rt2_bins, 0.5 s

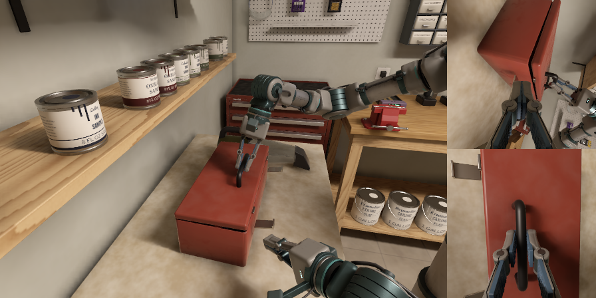R 563 -116 182, 24 33 -91, 97 -11 22, 14. L 479 114 137, 59 -71 -38, 30 -24 92, 0. Camera 510 508 570, 15 -87 -48, -99 -16 -2

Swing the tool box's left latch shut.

0 124 128 116 128 128 128 255 91 87 82 155 135 133 255
